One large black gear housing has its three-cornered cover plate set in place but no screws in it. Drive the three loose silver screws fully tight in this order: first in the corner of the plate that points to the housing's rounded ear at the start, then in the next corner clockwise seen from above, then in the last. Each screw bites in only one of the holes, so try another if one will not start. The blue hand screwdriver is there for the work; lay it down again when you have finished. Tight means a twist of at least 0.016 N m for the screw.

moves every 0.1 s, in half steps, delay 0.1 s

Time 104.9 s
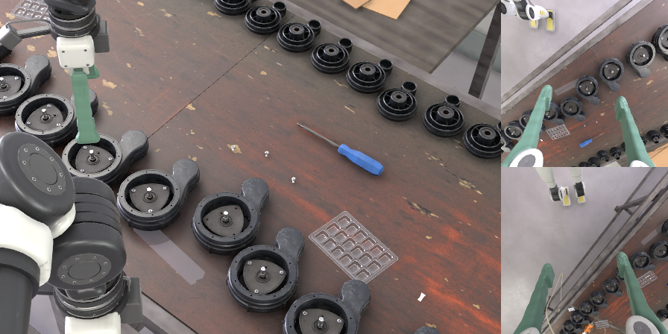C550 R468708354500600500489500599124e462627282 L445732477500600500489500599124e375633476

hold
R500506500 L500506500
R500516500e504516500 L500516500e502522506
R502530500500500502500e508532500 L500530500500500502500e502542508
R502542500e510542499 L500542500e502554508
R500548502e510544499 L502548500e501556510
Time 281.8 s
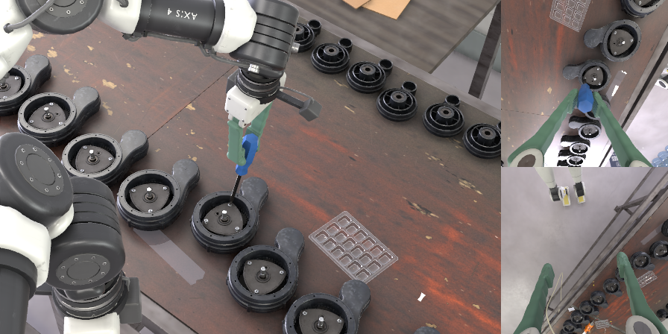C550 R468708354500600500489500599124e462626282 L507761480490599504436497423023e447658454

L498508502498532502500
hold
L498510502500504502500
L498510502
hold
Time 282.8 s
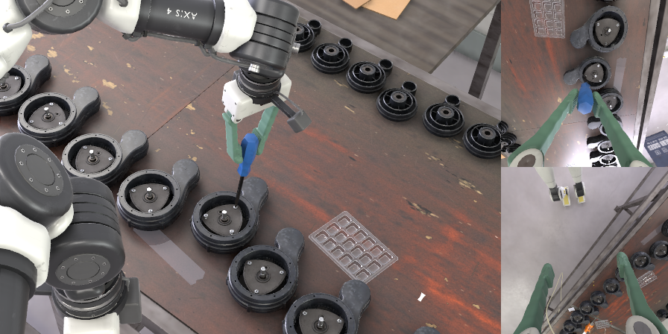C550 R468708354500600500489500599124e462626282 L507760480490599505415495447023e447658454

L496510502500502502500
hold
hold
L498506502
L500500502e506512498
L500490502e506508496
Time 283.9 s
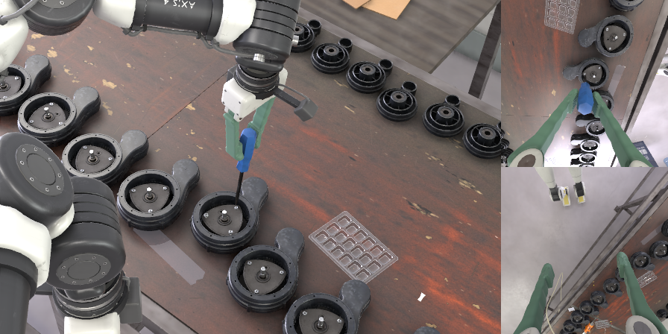C550 R468708354500600500489500599124e462626282 L505757479491599505443499418023e444659458

L491500488506414492500
L491500486506414494500
L491500484506414494500e479514525
L493500484506414492500e479518525
L495500486504414492500
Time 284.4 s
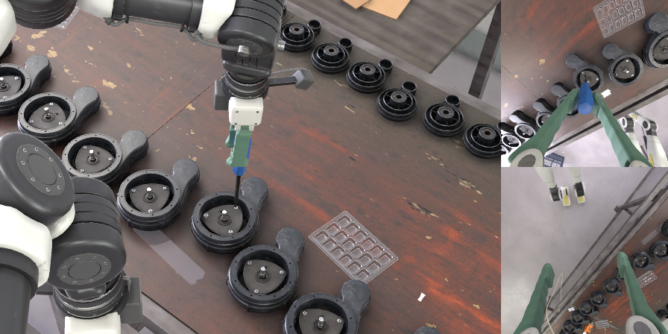C550 R468708354500600500489500599124e462626282 L503757475495600505522506403023e438662465

L495500488504414494500
L495500486504412494500
L497500486504412492500
L499500486502414492500e487518517
L497502488500414492500
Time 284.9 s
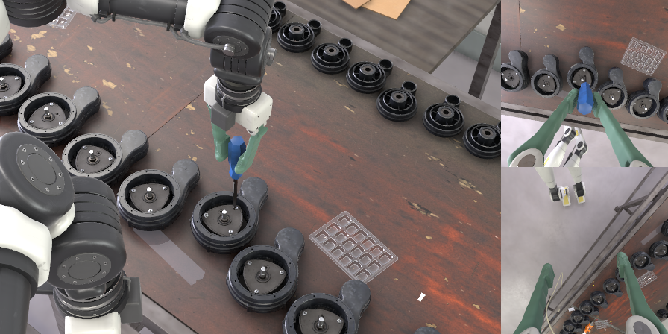C550 R468708354500600500489500599124e462626282 L502757471498600505587504451023e434664469

L499502490500414494500
L499502490500414494500
L499498490502416492500
L500500492500420492500
L500500494498418492500
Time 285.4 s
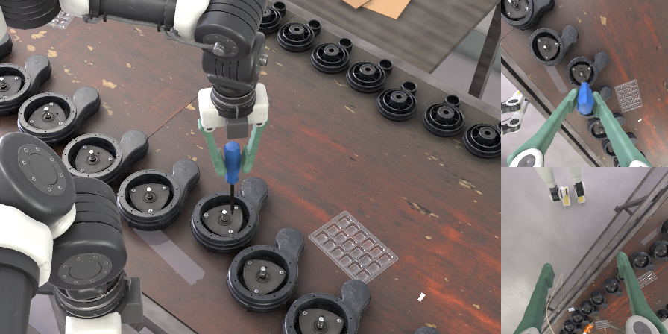C550 R469708354500600500489500599124e462626282 L502757468502600505598497521023e432666472

L500500494498414494500
L500500494498412492500
L500500494498414492500e488492507
L498500496496418492500
L496498496496420494500
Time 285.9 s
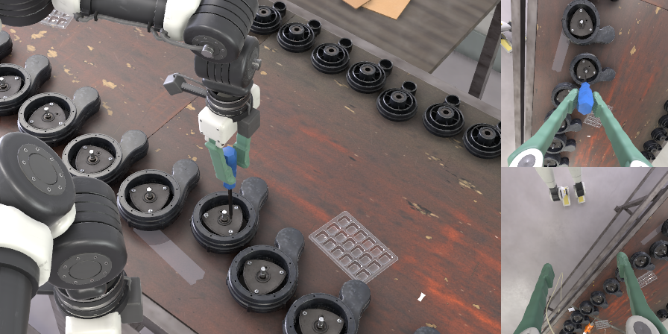C550 R469708354500600500489500599124e462626282 L502758467505600505551493586023e429667473

L496500498494420494500
L496500498494420492500
L496500498494418492500
L494498498494418492500e484496509
L494498496494418492500
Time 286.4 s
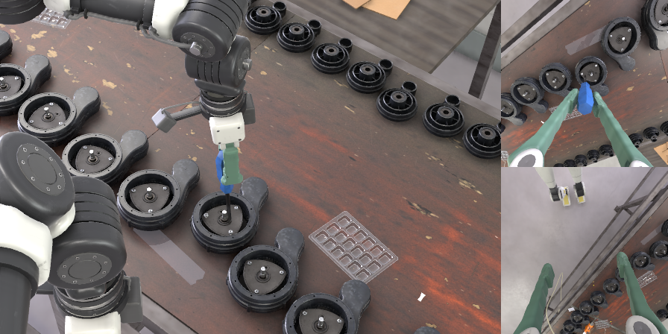C550 R468708355500600500489500599124e462626282 L501758466508600505476497597023e426668476

L492500496492416492500
L490502497492412492500
L492500498492422494500e487516513
L494500500494456496500e490510507
L498500500
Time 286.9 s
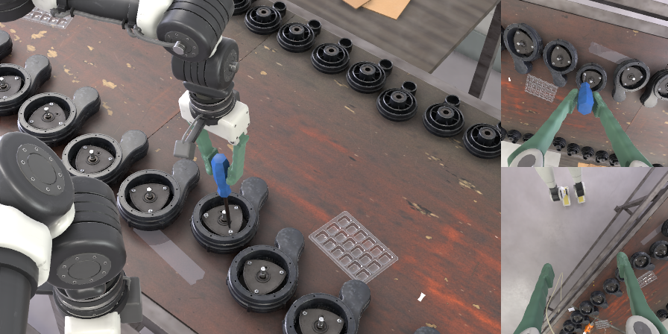C550 R468708354500600500489500599124e462626282 L499757466511599505417507555023e422669478

L500498498500498500500
L502498498
hold
hold
L500502500
